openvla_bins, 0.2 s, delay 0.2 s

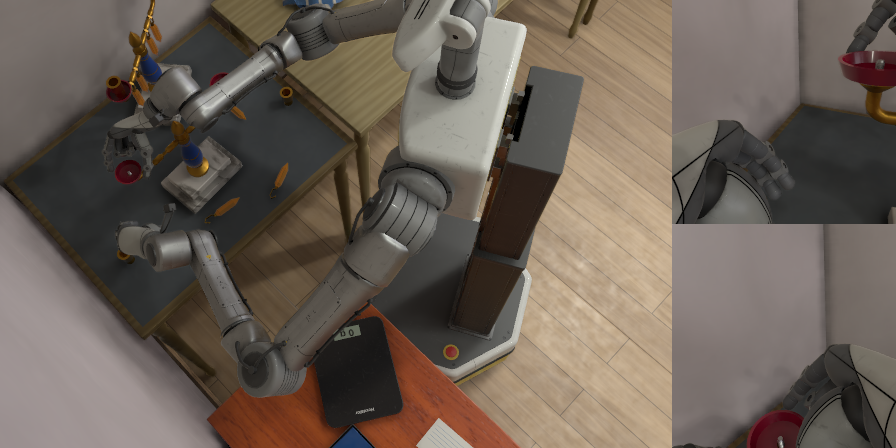R -467 -121 1629, -12 88 46, -96 -21 16, 45, tips 12 8 134, 16 92 136, 7 47 70, -11 46 63. L -445 10 1712, 6 -14 99, 100 1 -5, 44, tips 14 -20 134, 24 -81 136, 7 -81 136, -11 -82 132. Base. Camera 1702, -7 -38 -92

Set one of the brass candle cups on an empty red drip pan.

140 99 126 123 128 135 116 128 128 128 128 128 128 128 128 129 128 127 130 111 137 137 100 130 133 109 128 128 128 128 128 128 128 128 128 128 128 128 128 128 128
